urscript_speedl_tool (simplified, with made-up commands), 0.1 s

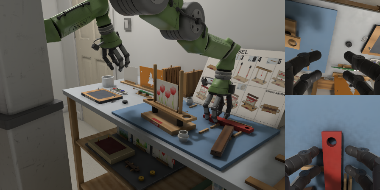R 278 349 846, -11 99 -9, 78 14 61, 41, tips 18 -29 147, 18 29 147, -18 29 147, -18 -29 147. L -106 170 1006, 23 94 25, -73 0 68, 36, tips 19 26 147, 18 -26 147, -18 -26 146, -18 26 147. Base. Camera 381, -1 29 96, 100 2 0

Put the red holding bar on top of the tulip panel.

right: speedl(in_tool([0.000, 0.000, 0.000, 0.00, 0.00, 0.00]), a=5)
right: rq_move(171)
right: set_thumb([0.000, 0.000, 0.000])
right: set_index([0.000, 0.000, 0.000])
right: set_middle([0.000, 0.000, 0.000])
right: set_ring([0.000, 0.000, 0.000])
left: speedl(in_tool([0.000, 0.000, 0.000, 0.00, 0.00, 0.00]), a=5)
left: rq_move(181)
left: set_thumb([0.000, 0.000, 0.000])
left: set_index([0.000, 0.000, 0.000])
left: set_middle([0.000, 0.000, 0.000])
left: set_ring([0.000, 0.000, 0.000])
set_base([0.000, 0.000, 0.00])
